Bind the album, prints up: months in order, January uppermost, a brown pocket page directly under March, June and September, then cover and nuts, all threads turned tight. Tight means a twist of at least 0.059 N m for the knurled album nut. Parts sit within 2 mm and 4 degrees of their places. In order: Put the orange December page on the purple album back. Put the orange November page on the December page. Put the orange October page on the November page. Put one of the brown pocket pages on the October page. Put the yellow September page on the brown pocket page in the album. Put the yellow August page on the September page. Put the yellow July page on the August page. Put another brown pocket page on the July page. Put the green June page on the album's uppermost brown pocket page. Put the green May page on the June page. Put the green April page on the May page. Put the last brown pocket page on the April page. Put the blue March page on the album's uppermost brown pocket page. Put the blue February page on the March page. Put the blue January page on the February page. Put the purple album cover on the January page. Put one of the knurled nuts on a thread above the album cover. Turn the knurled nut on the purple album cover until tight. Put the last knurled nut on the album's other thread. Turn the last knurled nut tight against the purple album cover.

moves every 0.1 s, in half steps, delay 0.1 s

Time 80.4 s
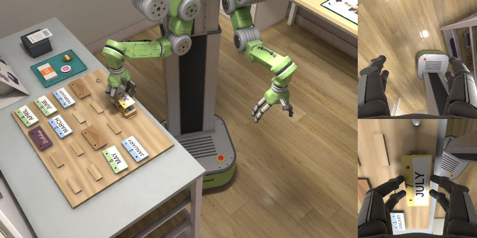C549 R438797540499600500579501561054t518465647i518535646m482535646r482466646e500756581 L597796509500600500402500481126t518574647i518426647m482426647r482574647e574754579

hold
hold
hold
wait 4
R499502498500502500500
R499504498
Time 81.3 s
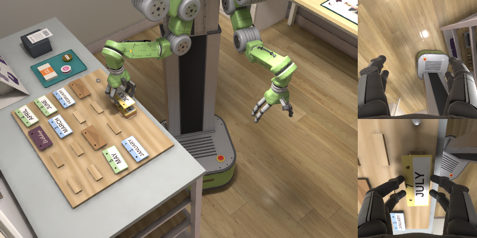C549 R438797540500600500579500561054t518465647i518535646m482535646r482466646e499756581 L597796508500600500402500481126t518574647i518426647m482426647r482574647e574754579

R500510500
R501516502
R498516501
R498516501
R500522500
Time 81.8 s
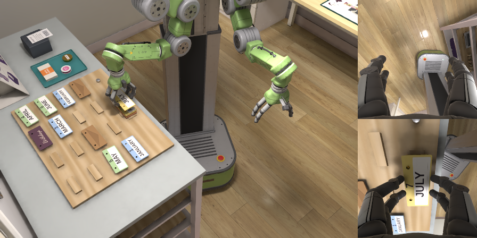C549 R438800540500600500580500560054t518465647i518535646m482535646r482466646e499758581 L597796509500600500402500481126t518574647i518426647m482426647r482574647e574754579

R501526502
R501528502
R498526501
R498516501
R501508502
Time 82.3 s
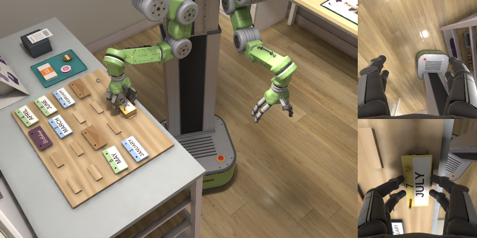C549 R438807540500600500580500560054t518466647i518535646m482535646r482466646e500761582 L597796509500600500402500481126t518574647i518426647m482426647r482574647e574754579

R500502500
hold
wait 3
Rt500501500i500499500m500499500r500501500
Rt500499500i500499500m500499500r500500501
Ri500501500m500501500r500499500
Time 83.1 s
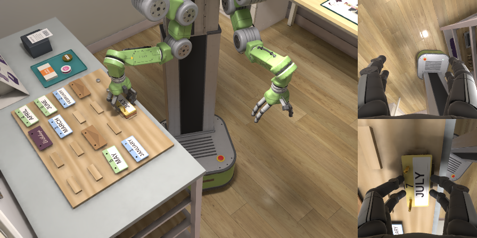C549 R438808540500600500580500560054t518465647i518535646m482535646r482466647e500761582 L597796508500600500402500481126t518574647i518426647m482426647r482574647e574754579

Rt500498500i500502500m500502500r500498500
Rt500498500i500503500m500503500r500498500
Rt500497500i500504500m500503500r500497500
Rt500494500i500505500m500506500r500494500
hold
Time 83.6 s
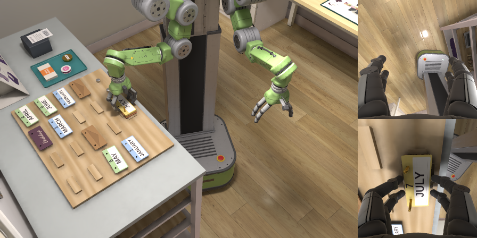C549 R438808540500600500580500560059t518463647i518538647m482537647r482463647e500761582 L597796508500600500402500481126t518574647i518426647m482426647r482574647e574754579

Ri500503500
hold
hold
hold
R501488502
R501470502
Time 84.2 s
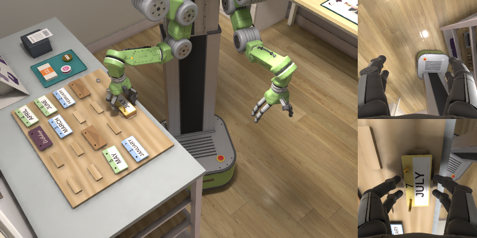C549 R438807540500600500580500560068t518458647i518542647m482542646r482458647e500761582 L597796508500600500402500481126t518574647i518426647m482426647r482574647e574754579

R492454491
R481444472
R467454450
R454480432
R445498421
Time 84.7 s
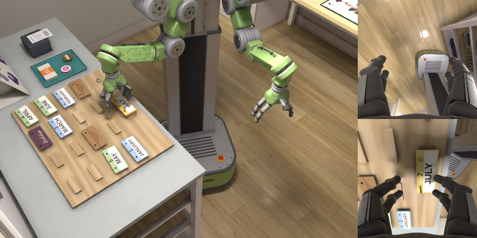C549 R431796530500600501580500561068t518458647i518542647m482542646r482458647e488758575 L597796509500600500402500481126t518574647i518426647m482426647r482574647e574754579

R445508416e428502442
R446514418e435498443
R448520422e439504443
R449526423
R450528425
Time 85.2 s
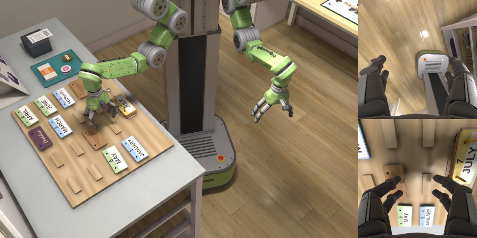C549 R417801508501600501580499560068t518458647i518542647m482542646r482458647e469758559 L597796508500600500402500481126t518574647i518426647m482426647r482574647e574753579

R457528437
R471528457
R484522477
R494510494
hold
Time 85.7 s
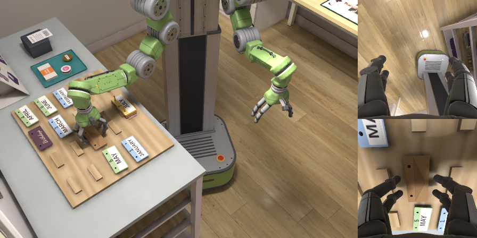C549 R410807497500600501580499561068t518458647i518542647m482542646r482458647e462761551 L596796508500600500402500481126t518574647i518426647m482426647r482574647e574753579

hold
hold
hold
hold
hold
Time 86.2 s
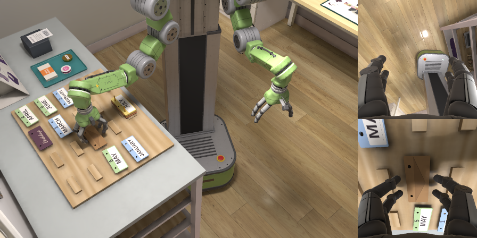C549 R410807497500600500580500560068t518458647i518542647m482542646r482458647e462761551 L597796508500600500402500481126t518574647i518426647m482426647r482574647e574753579

hold
hold
R502498503
hold
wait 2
R501510502
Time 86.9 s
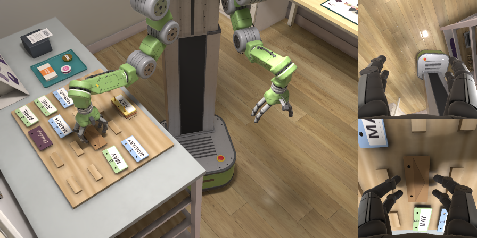C549 R410807497500600500580500560068t518458647i518542647m482542646r482458647e462761551 L597796508500600500402500481126t518574647i518426647m482426647r482574647e574753579

R501520502
R501520502
R501514502
R501506502
hold
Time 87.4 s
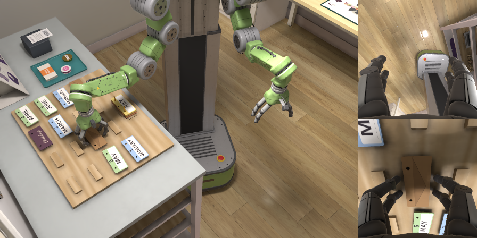C549 R410811497500600500580500560068t518458647i518542647m482542646r482458647e462763551 L597796508500600500402500481126t518574647i518426647m482426647r482574647e574753579

hold
Rt500503500i500497500m500497500r500503500
Rt500508500i500492500m500492500r500508500
Rt500501500i500498500m500498500r500502500
Rt500502500i500496500m500496500r500503500
Rt500503500r500502500
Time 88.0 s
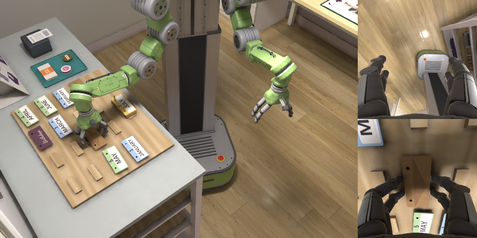C549 R410811497500600500580500560060t518461647i518538647m482538647r482462647e462763552 L597796508500600500402500481126t518574647i518426647m482426647r482574647e574753579

Rt500505500i500495500m500495500r500505500
Rt500505500i500495500m500495500r500505500
Rt500501500i500495500m500495500r500505500
Rt500503499i500497499m500497499r500503499
hold
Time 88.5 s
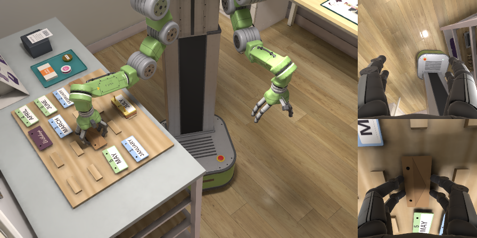C549 R410811497500600500580500560054t518465647i518535647m482535647r482465647e462763552 L597796508500600500402500481126t518574647i518426647m482426647r482574647e574753579

R501496502
R501484502t500502500m500498500
R502466503
R506444510
R512430521
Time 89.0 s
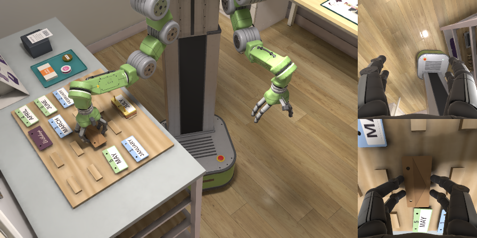C549 R410806497500600500580500561054t518465647i518535646m482535646r482465646e462762551 L597796508500600500402500481126t518574647i518426647m482426647r482574647e574753579

R530446548
R547472574
R554490586e568484570 Le500502500
R555498588e572486569
R555502588e572496565
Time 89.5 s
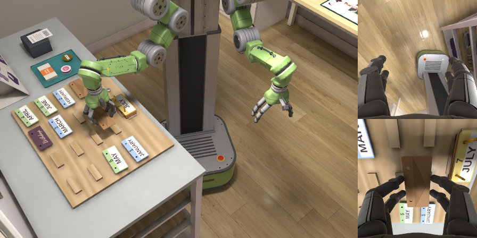C549 R422796516499600499580501560054t518465647i518535646m482535646r482465646e477755566 L597795509500600500402500481126t518574647i518426647m482426647r482574647e574754579

R555504588e575498563
R554502586e577494557
R552502583
R543502567
R530502548
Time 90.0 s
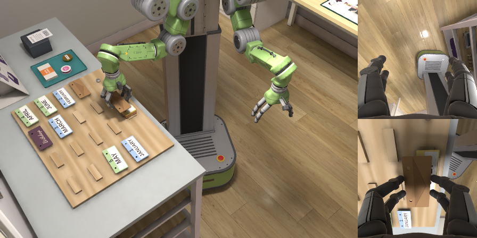C549 R435797536499600499580501560054t518465647i518535646m482535646r482465646e494755579 L597795508500600500402500481126t518574647i518426647m482426647r482574647e574754579

R517502525
R505502509
hold
hold
hold
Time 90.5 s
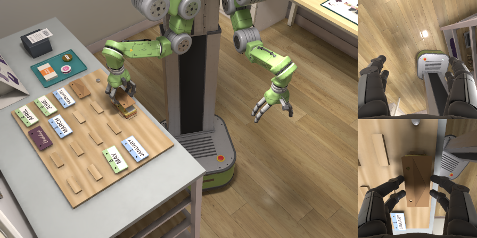C549 R438797540500600500580500560054t518465647i518535646m482535646r482465646e500754582 L597796508500600500402500481126t518574647i518426647m482426647r482574647e574754579

hold
hold
hold
R497502499
hold
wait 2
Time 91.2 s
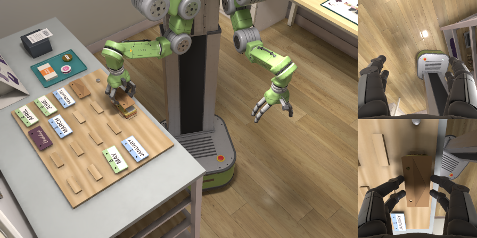C549 R438797540500600500580500560054t518465647i518535646m482535646r482465646e500755581 L597796508500600500402500481126t518574647i518426647m482426647r482574647e574754579

R499502503
R498504504
R498510504
R498514501
R500516500
R500516500
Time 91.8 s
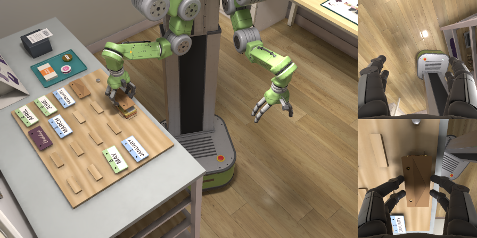C549 R438800540500600500580500560054t518465647i518535646m482535646r482465646e500756581 L597796508500600500402500481126t518574647i518426647m482426647r482574647e574754579

R500518500
R501522502
R498524501
R498524501
R501516502
